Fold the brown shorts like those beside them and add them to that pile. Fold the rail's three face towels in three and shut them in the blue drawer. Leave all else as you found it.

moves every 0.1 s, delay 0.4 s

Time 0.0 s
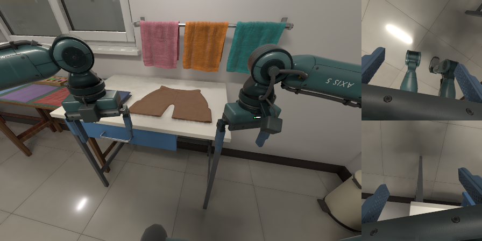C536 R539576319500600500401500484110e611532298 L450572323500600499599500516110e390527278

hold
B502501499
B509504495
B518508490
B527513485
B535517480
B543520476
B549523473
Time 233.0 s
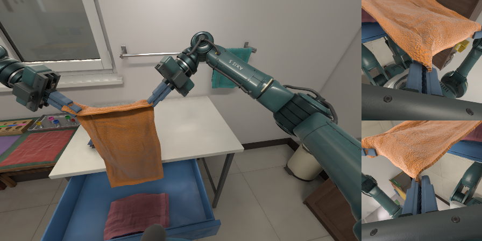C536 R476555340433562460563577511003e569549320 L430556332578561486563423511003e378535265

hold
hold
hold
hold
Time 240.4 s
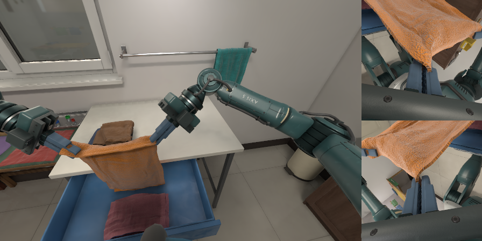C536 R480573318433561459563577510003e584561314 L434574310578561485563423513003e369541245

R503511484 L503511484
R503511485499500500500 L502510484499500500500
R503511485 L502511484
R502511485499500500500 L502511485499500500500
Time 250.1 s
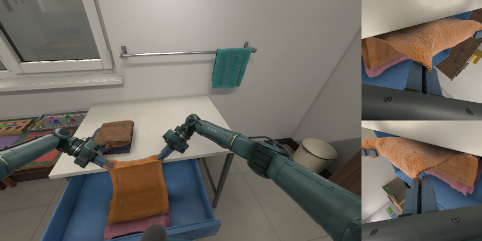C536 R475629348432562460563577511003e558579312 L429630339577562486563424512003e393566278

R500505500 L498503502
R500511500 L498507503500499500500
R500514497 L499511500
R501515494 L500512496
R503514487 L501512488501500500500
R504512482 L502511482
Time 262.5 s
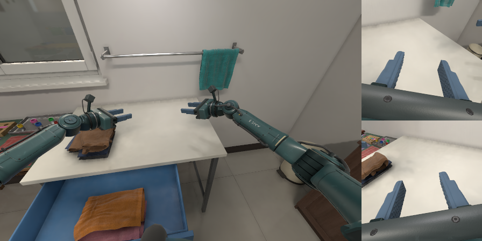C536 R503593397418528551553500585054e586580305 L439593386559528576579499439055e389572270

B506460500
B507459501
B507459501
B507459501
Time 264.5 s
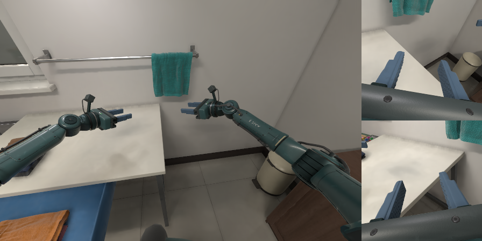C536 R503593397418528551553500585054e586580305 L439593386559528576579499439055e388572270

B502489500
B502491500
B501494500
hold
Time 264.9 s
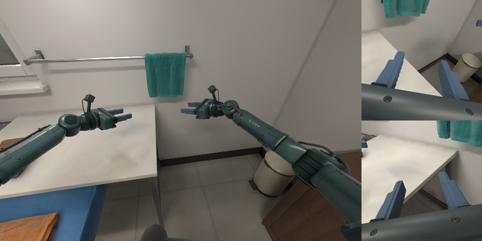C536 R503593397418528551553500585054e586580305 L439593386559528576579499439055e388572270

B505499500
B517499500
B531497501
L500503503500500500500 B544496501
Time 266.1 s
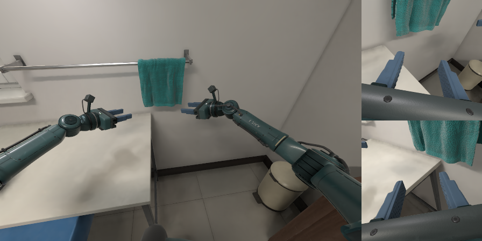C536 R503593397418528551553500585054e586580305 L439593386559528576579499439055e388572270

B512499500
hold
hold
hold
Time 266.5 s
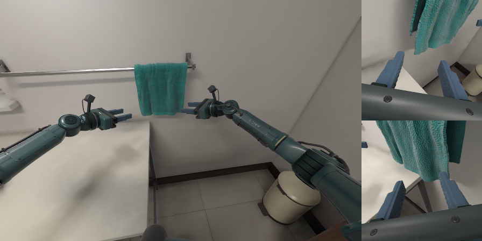C536 R503594397418528551553500585054e586580304 L439594386559528576579499439055e389572270

hold
hold
hold
R501504501 L504504501
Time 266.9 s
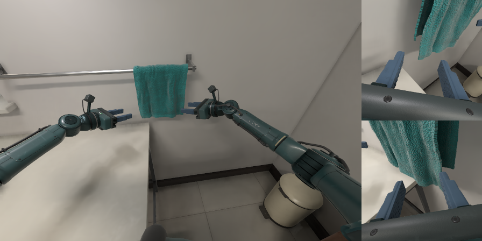C536 R503593397418528551553500585054e586580305 L439593386559527576579499439055e389573271

R501509503 L509508503
R501513505 L513512506
R501515507 L515514508
R500516508500501500500 L516515509500501500500
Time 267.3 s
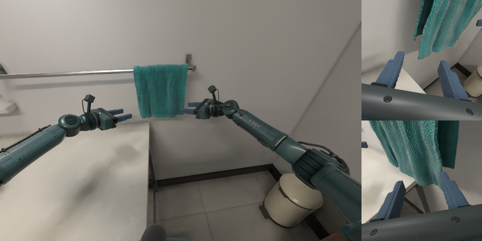C536 R503593397418528551553500585054e586580305 L439593386559528576579499439055e389573271

R500514509 L517514510
R499512510 L517512511
R498511510 L515510512
R494509511 L515509513
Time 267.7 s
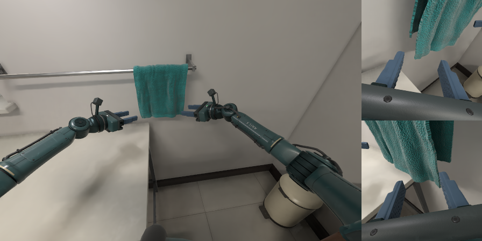C536 R503600400419528551553500585054e582583305 L445599389559528576579500438055e394576274

R490508511 L514508514
R485506511 L513506515
R484505510 L510505514
R486503507 L508503511
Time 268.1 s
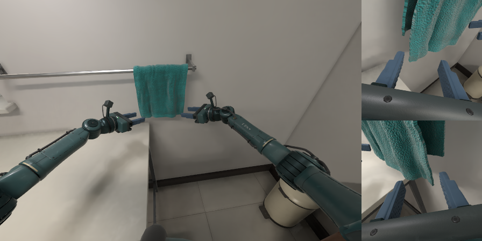C536 R502605404419528551553500585054e575583307 L452604394560528575578499438055e402579279

R489502506 L505502509
hold
hold
L500499500
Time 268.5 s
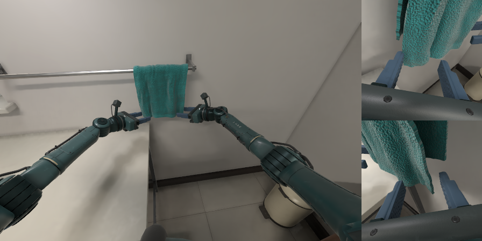C536 R496607408419528551553500585054e568582309 L456606399560527575578500438055e409580283

R500500500500500501500
hold
hold
hold
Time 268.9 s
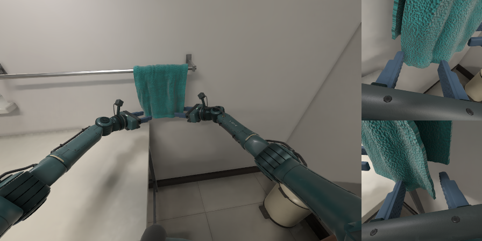C536 R494607409419528551554500584054e564581311 L457606401560528575578500438055e413580286

hold
R500500499
hold
R500500499
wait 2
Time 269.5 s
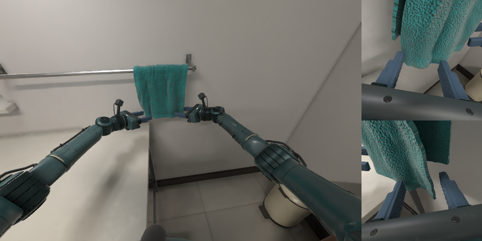C536 R494607409419527551554500584054e564581310 L457606401560528575579500438055e413579286

hold
L498500498500501500503
L495499496500502500508
L491498494500503500500
L489497492500504501504
L489498492500504501500
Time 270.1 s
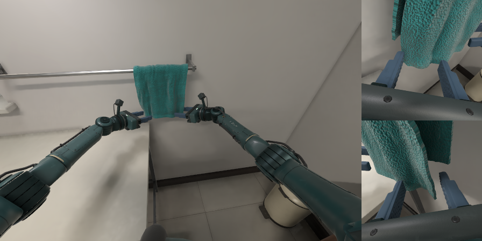C536 R494607409419527551554500584054e564581310 L457606401560528575579500438055e413579286

L491498493500503500500
L493499495500502500500
L496499497
L498499498500501500500
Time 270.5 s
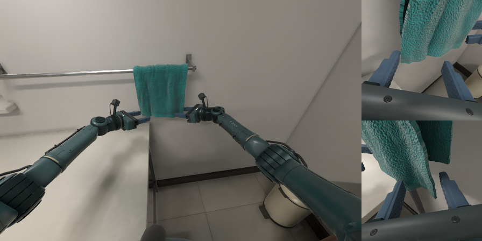C536 R494607409419527551554500584054e564581310 L454605399562528573576500435067e410579284

hold
hold
hold
hold
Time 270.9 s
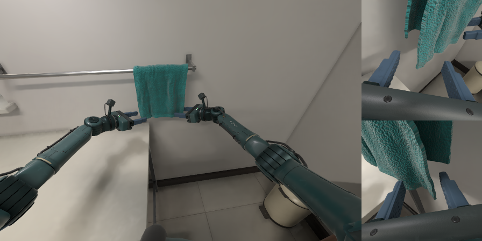C536 R494607409419527551554500584054e564581310 L451605396565528571574500433067e408579283

hold
hold
hold
hold
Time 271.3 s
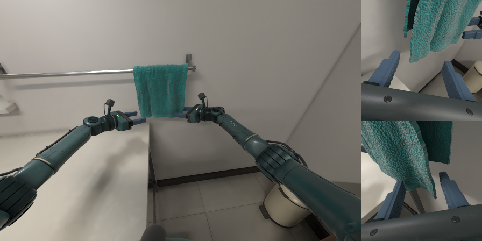C536 R494607409419527551554500584054e564581310 L451604396565528571573500432067e407579283

hold
L502501502
L504501504
L506501507
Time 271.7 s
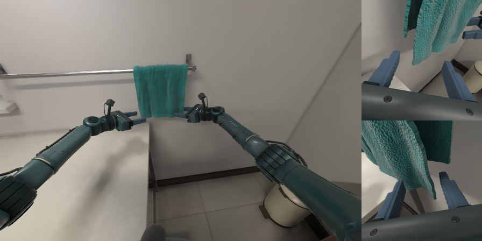C536 R494607409419527551554500584054e564581310 L451604396565528571573500432067e407579283

L507502508
L507502508
L508501508500500500497
L507501507
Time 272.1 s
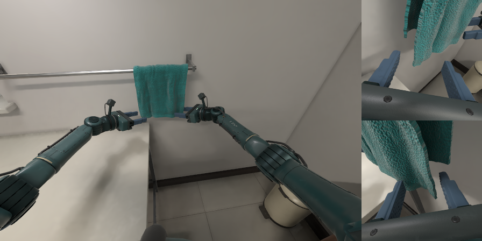C536 R494607409419527551554500584054e564581310 L452605397565528571573500432067e409579283

L506502506
L505502505
L503501504
L502500502
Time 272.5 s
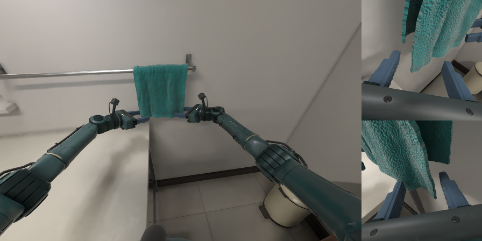C536 R494607409419527551554500584054e564581310 L455605400565528570573500432064e414578287

hold
hold
hold
hold
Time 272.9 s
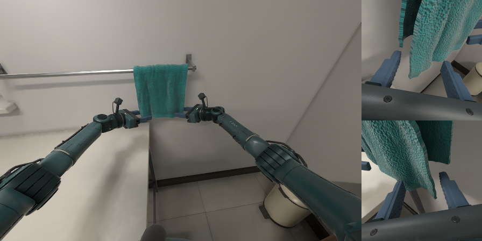C536 R494607409419527551554500584054e564581310 L457606402565528570573500432064e418577289

hold
L499501500
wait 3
R500500500500500500493 L501500500500500500492
R499500501
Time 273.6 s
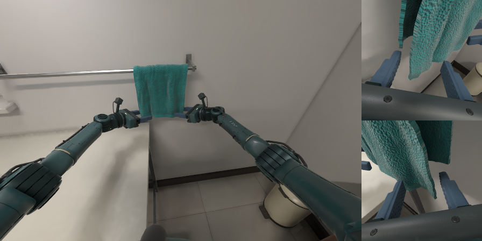C536 R494607409419527551554500584054e564581310 L457606402565528571573500432064e418577290

hold
hold
hold
R500500500500500500493 L500500500500500500492
hold
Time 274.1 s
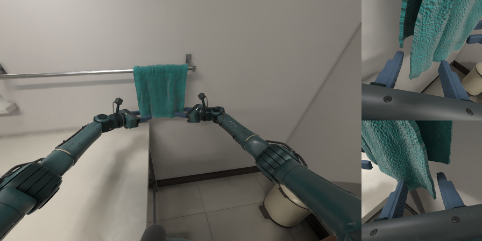C536 R494607409419528551554500584047e564581310 L457606403565528571573500432056e419577290

hold
hold
R500500500500500500493 L500500500500500500493
R499500500 L501500501
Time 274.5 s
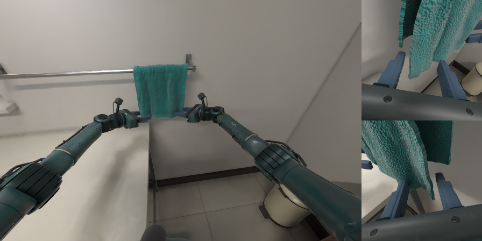C536 R494607409419527551554500584040e564581311 L457606402565528571573500432048e419577290

hold
hold
hold
R500500500500500500494 L500500500500500500491
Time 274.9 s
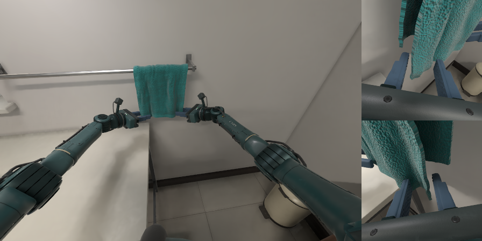C536 R494607409419527551554500584033e564581311 L457606403565528571573500432041e419577290

hold
hold
hold
R500500501500500500493 L500500500500500500492
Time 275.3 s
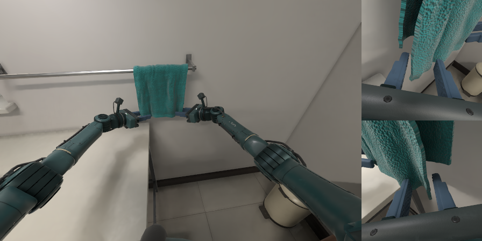C536 R494607409419527551554500584030e563581311 L457606403565528571573500432037e419577290

hold
R499500500
hold
R500501500500500500493 L501500501500500500492
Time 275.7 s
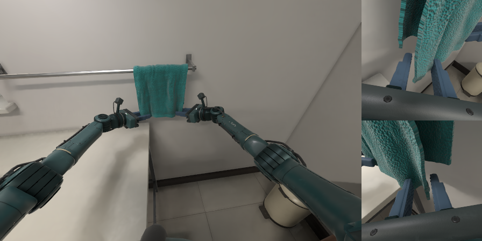C536 R494607409419528551554500584024e563581311 L457606403565528571573500432028e419577290

hold
hold
hold
R499500500500500500495 L499501500500500500493
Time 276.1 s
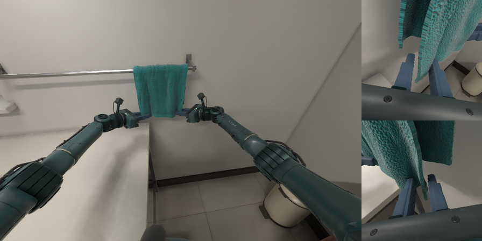C536 R494607409419527551554500584017e563581311 L457606403565528571573500432020e419577290

R499500501
hold
L501500500
hold
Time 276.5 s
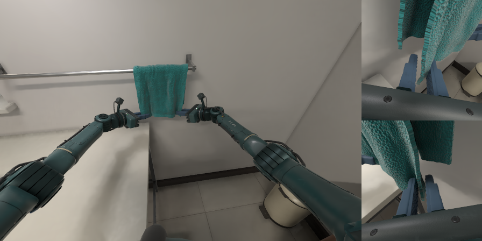C536 R494607409419527551554500584010e563581311 L457606403565528571573500432012e420576290

R500500500500500500495 L501500500500500500495
hold
hold
hold
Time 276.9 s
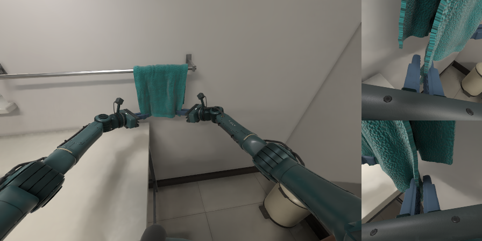C536 R493607410419527551554500584007e562581311 L457606403565528571573500432007e420576290

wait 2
R502498492497500499500 L499498493497499499500e483500495
R504496484493500498500 L500497484493498499500e468500487
R506494474488499498500 L500495474488498498500
R507492468485498498500 L502492468485497498500
R508490466483498498500 L502490466483497497500
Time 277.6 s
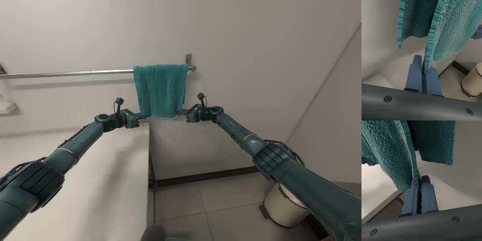C536 R493607410419527551554500584003e562581311 L457606403565528571573500432004e420576290

R507487467483498498500 L503488466483497497500
R506486469484498498500 L503486469484497498500e472466492
R506485471485499498500 L503484471485497498500e478466494
R506481472486500498500 L503482471486498498500e482467494
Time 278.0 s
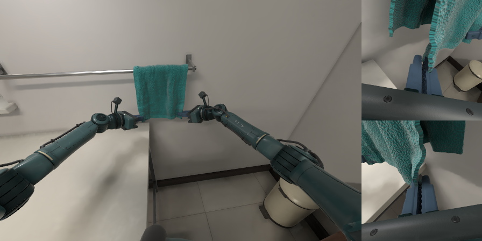C536 R496605400419537546553511584003e576580309 L457605394563537568576489436003e404574284

R505478472487500498500 L503479472487498498500
R505477473487499498500 L503477473487498499500
R505475475488499498500 L504475474487498499500
R505474476488500498500 L503473475487498499500
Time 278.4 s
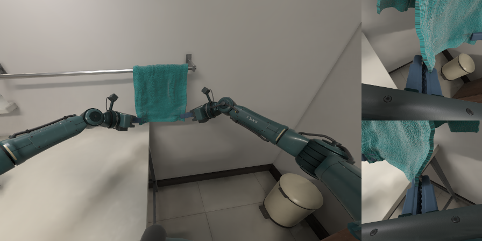C536 R499599387420549535552528580003e588573307 L459599380562550561578473444003e392560279

R504473476487500499500 L503473477487499499500
R503473478488500499500 L502473480488499499500
R503472481489500499500 L503472481489499499500e498479497
R503472482490499499500 L502471482490499499500
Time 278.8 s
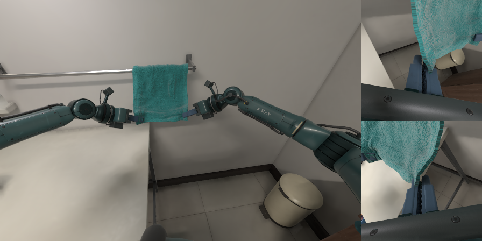C536 R501590376422557525553541574003e595565307 L460590369561559553579462452003e386548276

R503470483491499499500 L502470483491499499500
R502469484491500498500 L502470484491499499500
R502469485491500498500 L502469485491500499500
R502468485492500499500 L502468486491500499500
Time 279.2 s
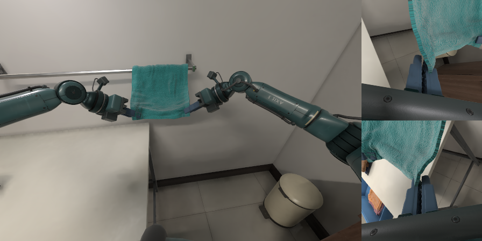C536 R503578366423562515555551566003e599559307 L461578360561567543579453461003e384540274

R502468486492500499500 L502468487491499500500e504481500
R503467487491500499500 L502467487492499500500e504480499
R502467488491499499500 L501467488492499500500e505482500
R501468490493499499500 L501468490493499500500e506484501
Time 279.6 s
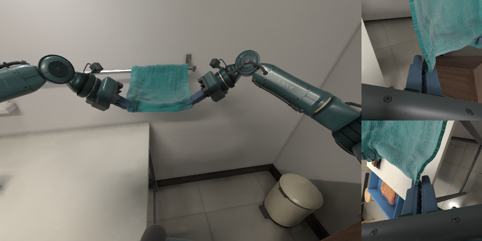C536 R504565360425566507556558559003e599552308 L462565353561571535579447469003e383533273

R501467491495500500500 L501467491494499500500
R502466491496500500500 L501467491495499501500
R502466491496500500500 L501466491495499501500
R501466491496500499500 L501466492496499501500
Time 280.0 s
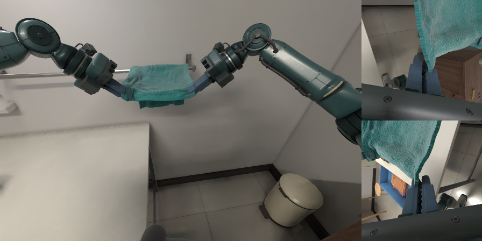C536 R506551354426567498557564551003e597545309 L462551347561575526579444476003e385526273

R502465491 L501466492
R502465491498500500500 L501465491498500500500e508481498
R502465490498500500500 L501464490498500500500
R502465490498500500500 L501464491498499501500
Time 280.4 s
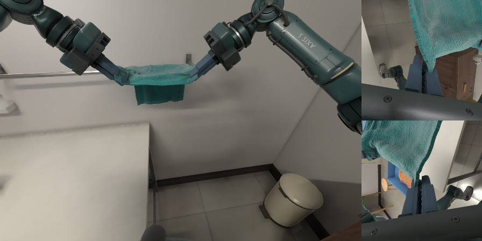C536 R506537351427568494558567547003e595539311 L463537343560577521580443482003e388519273

R502465490498500500500 L501466490498499501500
R502466489498500500500 L501466489498499501500
R502466488498500500500 L501466488498499501500
R502469487 L501468487498499500500e510482496
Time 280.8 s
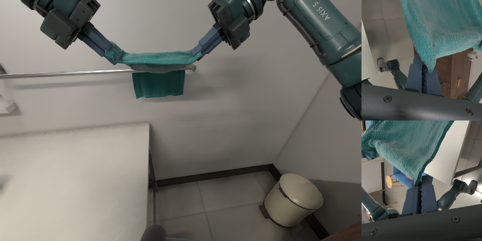C536 R507522347427568492558568544003e592531311 L463522340559578519580443484003e392511273

R503471486498500499500 L501471486498500500500
R503476483 L502476484498500501500
R503478481 L503478481
R504481477 L503480477500499502500
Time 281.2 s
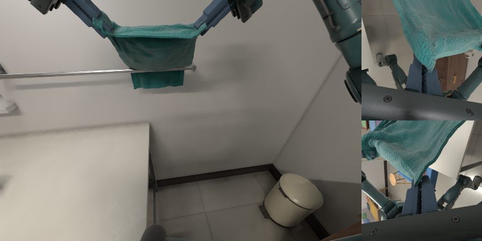C536 R508508342427568490558569542003e588523311 L464508335558580517581444487003e396505273

R504481473 L503482473500499502500
R505485472 L504485472
R504488474 L504488473499499501500e496491487
R503492479 L503492480e497492489
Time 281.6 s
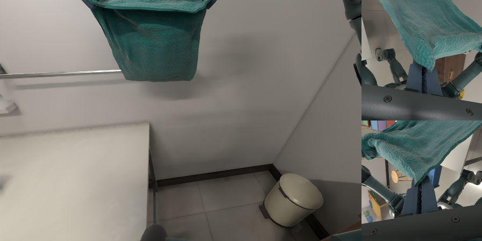C536 R509496334428568489559569541003e587515309 L465496327557581515582444488003e399498269

R503494485 L502494486
R502497493 L500497493
hold
hold
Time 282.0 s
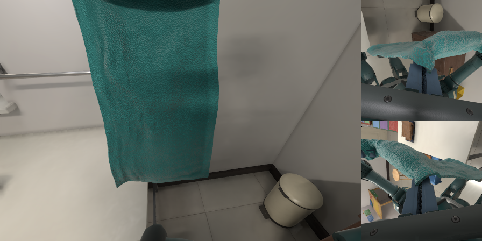C536 R510491324428568489559570541003e590513307 L467491317556582516583445489003e398495266

hold
L500500500
hold
hold
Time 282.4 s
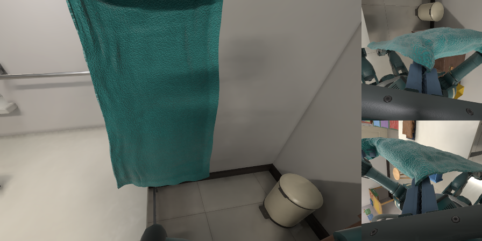C536 R511489320427568489559570541003e591513306 L467489313555582516583446490003e397494264

hold
hold
B496500500
B488500500
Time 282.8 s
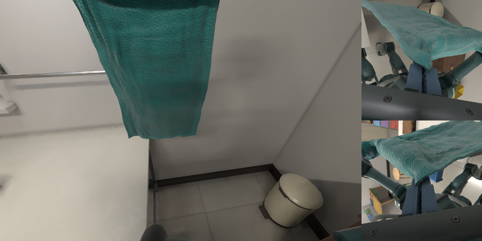C536 R511489320427568489559570541003e591513306 L467489313555582516583446490003e397494264

B475501500
B462501500
B451501500
B444501500
